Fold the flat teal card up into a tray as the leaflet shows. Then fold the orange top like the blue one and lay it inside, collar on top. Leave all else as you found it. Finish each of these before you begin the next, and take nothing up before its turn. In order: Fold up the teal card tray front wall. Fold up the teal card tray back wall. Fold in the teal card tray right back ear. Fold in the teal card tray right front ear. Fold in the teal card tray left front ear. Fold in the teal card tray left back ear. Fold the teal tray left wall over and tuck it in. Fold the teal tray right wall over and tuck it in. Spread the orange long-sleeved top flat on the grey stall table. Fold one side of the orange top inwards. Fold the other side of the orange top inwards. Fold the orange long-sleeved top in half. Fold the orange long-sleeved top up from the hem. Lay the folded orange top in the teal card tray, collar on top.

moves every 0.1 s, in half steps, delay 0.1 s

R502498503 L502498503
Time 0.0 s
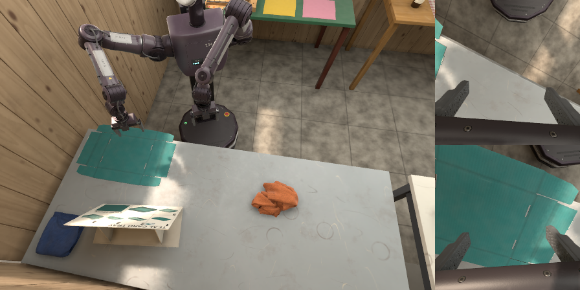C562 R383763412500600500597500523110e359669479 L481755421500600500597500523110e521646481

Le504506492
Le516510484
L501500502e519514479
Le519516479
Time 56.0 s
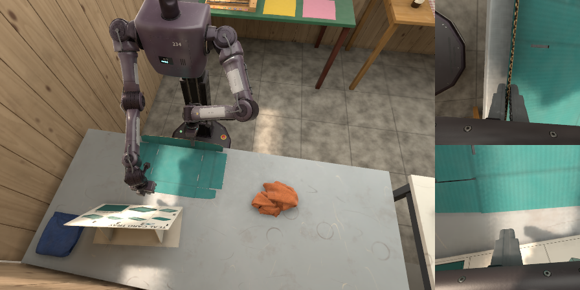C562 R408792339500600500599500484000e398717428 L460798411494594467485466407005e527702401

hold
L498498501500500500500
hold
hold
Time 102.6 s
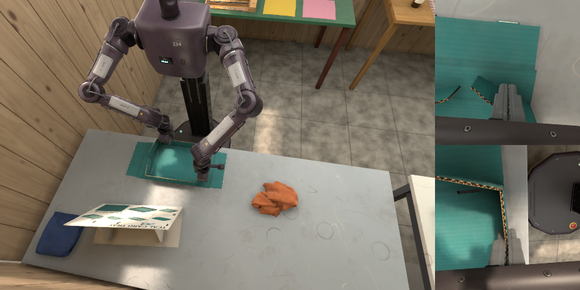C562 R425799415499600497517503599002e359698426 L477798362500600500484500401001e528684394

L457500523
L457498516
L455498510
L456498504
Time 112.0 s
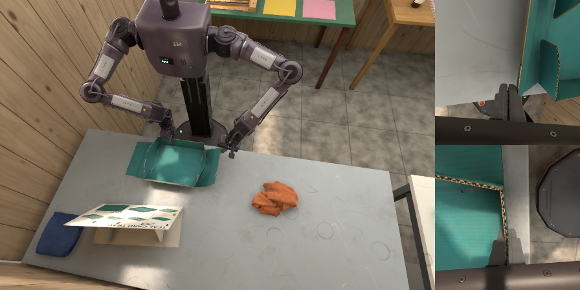C562 R426799416497598480517521596002e359699427 L500788395466594506407466516001e570674425

L475476506497500478500
L473478504496500481500
L472480505496500481500
L469482508497500482500
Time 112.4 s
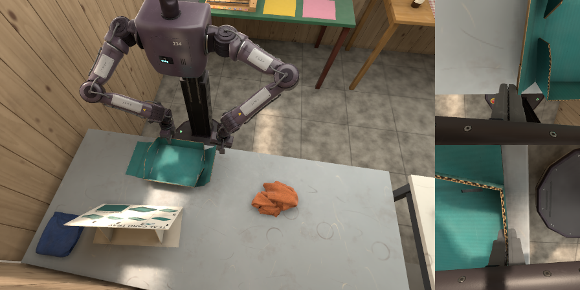C562 R426799416496598480517521596002e359699427 L495783396484599503403483517000e565674417

L469484508498500487500
L469488508497500490500
L469490508499500491500
L469492508500500493500
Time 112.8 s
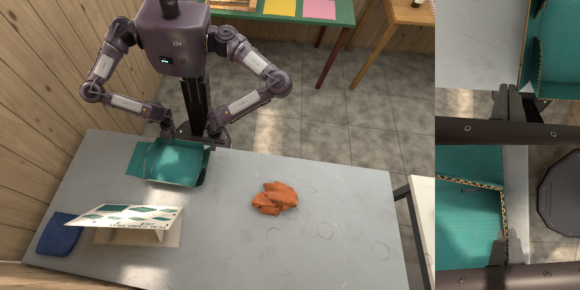C562 R426799416496598480517521596002e359699427 L489779397495600500402495517000e557673408

L470494506498500494500
L473496507499500496500
L482496506500500497500
hold
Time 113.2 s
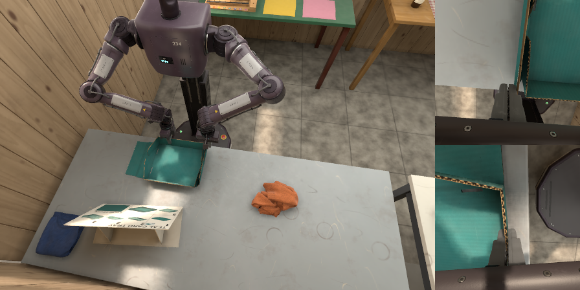C562 R426799416497598480517520596002e359699427 L483778398499600500402499518001e549674402

hold
L500500503
L501500502
L514504500
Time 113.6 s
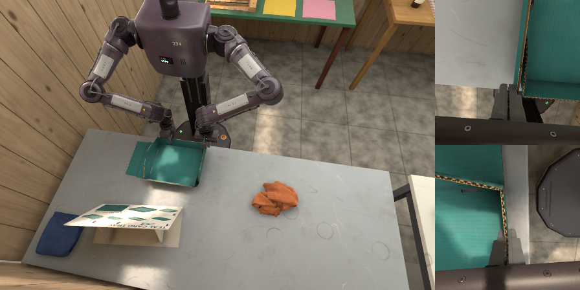C562 R426799416497598480517520596002e359699427 L483777398500600500402500517001e548674402

L529506496
L537510496
L538512495
L541518495
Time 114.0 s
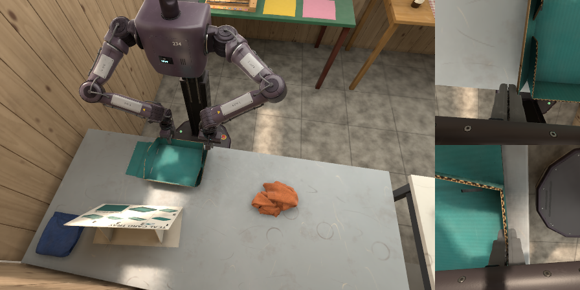C562 R426799416497598480517520596002e359699427 L488779397500600500402500517001e552674405

L541522495e520498518
L538522495
R500502500500500500522 L534520496
L532522497
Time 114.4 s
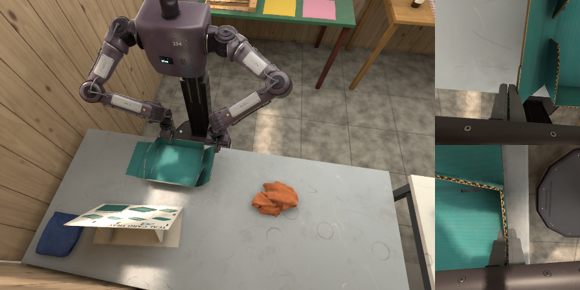C562 R426799416497598480517520596002e359699427 L497784396500600500402500518001e558674409

R500498503 L528520495500500500506
R500478510 L521510485
R502456516 L515502477500500500509
R499450513 L512500472
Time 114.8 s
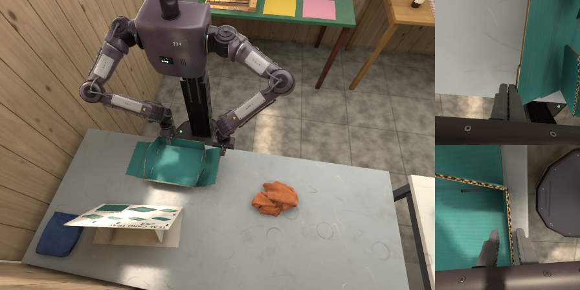C562 R426797417497598480516520597024e359699427 L504788393500600500402500518001e561675412

R499454508500500500509 L512500469499500498517
R497462502504500499500 L510498466
R490470497509500499515 L509496464500500500514
R477474482513500498500 L509496464
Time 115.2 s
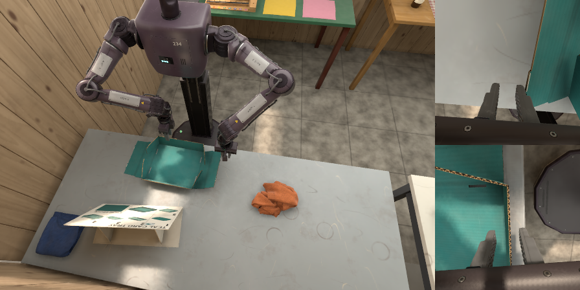C562 R426787418497598481517519597033e357696426 L507788386500600500402500518023e560674412

R465476471516500498516 L508496463500500500514
R455480461518502497500e468466510 L506496464
R452484456517502496515e472470512 L504496468498500501511
R454490456513500498500e478480511 L504496468
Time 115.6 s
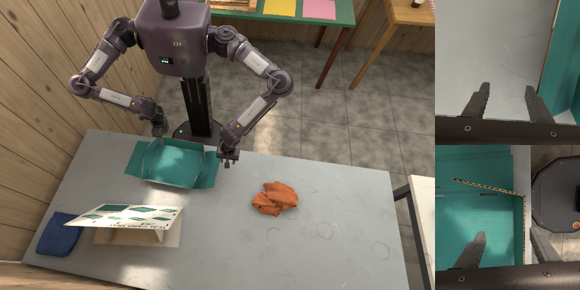C562 R419782412499600493517507598063e351689428 L509788377500600501402500518051e559674410

R458496458509500499512e487486506 L502494472
R462498461e489486505 L500496486
R463500462500500500511 L500498497
R466500463500500500500
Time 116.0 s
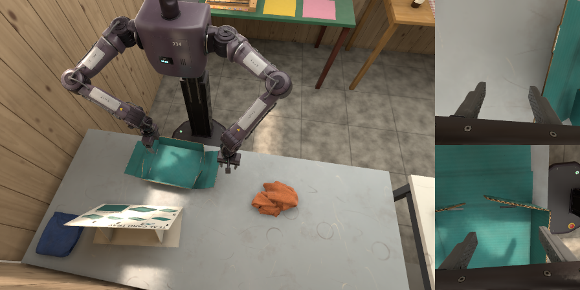C562 R410780402500600500518500598089e347685430 L509787371499600500402499518062e557674409

R469500463500500500510
R470502465
R472504468
R483502483
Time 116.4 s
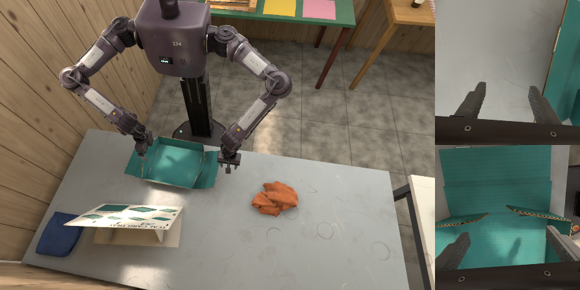C562 R403781393500600501517499598110e346684431 L509787371499600500402499518062e557674409

R495500496
hold
hold
hold
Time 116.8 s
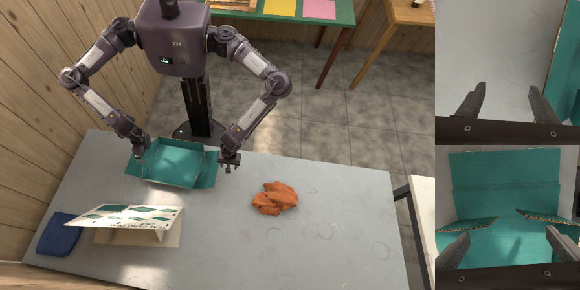C562 R401781390500600501518499598110e346684431 L509787371499600500402499517062e557674409

R495506503500502500500 L495502496
R491512504500504500500 L490508493499502498500
R488514504500506500500 L489510491499504498500
R491512504500506500493 L489510491500504500500
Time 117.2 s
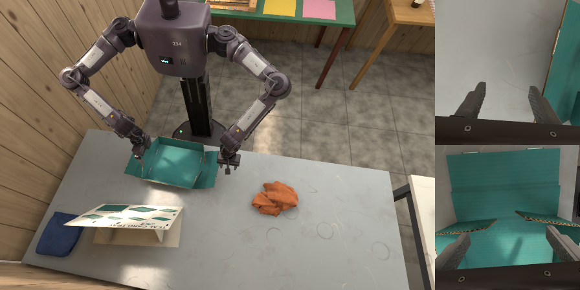C562 R400783391500600501519499598110e346684431 L509788370500600500402500518062e556674408

R493512505 L490508490500504500500
R498512504500502500484 L490506493500504500500
R500510503 L493502497
R500510503499500498475 L494496502
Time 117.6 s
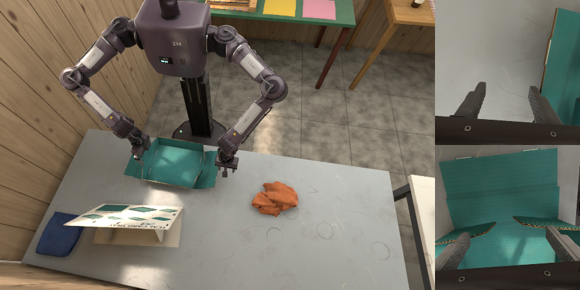C562 R399786391500600501522499598110e345686432 L506790368500600500402500521062e553675405

R500510503 L494494502
R500510503500500500491 L494492502
R498512501 L495492503
R498514501500500500495 L495492503
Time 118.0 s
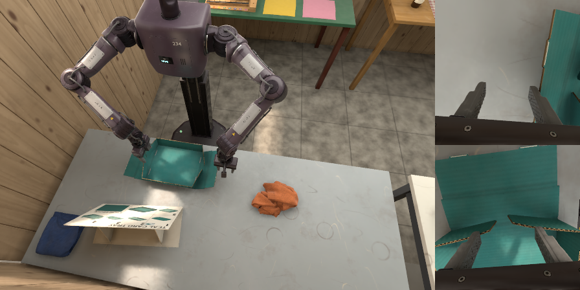C562 R399788391501600500522499598076e346687432 L505790368500600500402500521062e552675405

R500516500 L494492502
R501516502 L492492503
R501516502 L494494502
R501514502 L494494502
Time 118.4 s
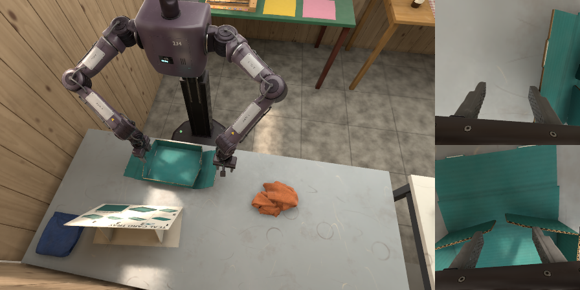C562 R399790391500600500522500598070e346688432 L504788368500600500402500521062e552675405

R501514502
R501516502
hold
hold
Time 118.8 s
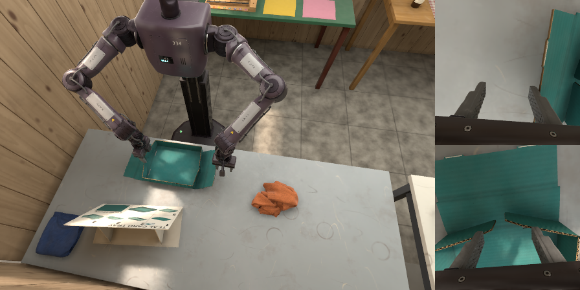C562 R398790391500600501522500598069e347688432 L504787368500600500402500521062e552675404

L492494503
L486488505500498500500
L481484508500496500500
L481484508500496500500
